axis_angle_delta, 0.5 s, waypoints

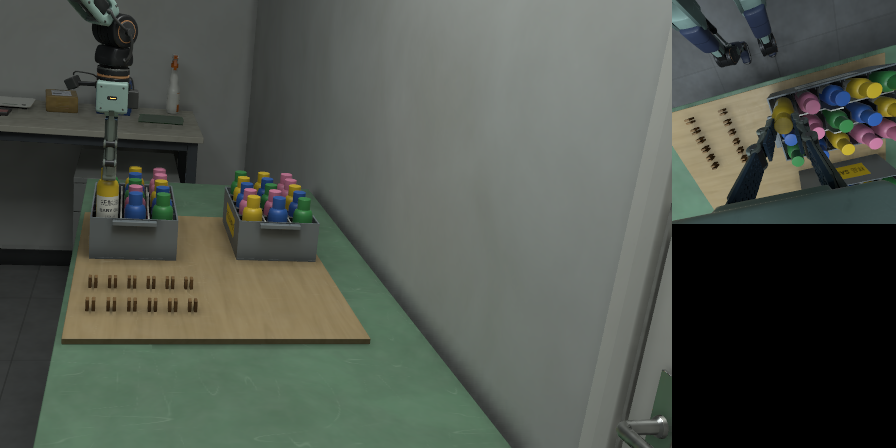R 372 153 202, -1 1 -100, -1 100 1, 28. Base. Camera 425 -1547 609, 24 93 -28, 97 -22 11

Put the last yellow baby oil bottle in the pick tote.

position: 0.0 0.0 -5.0; rotation: 0.72 -0.68 0.17 0.2; gripper: 0.0
base: 0.0 0.0 0.0
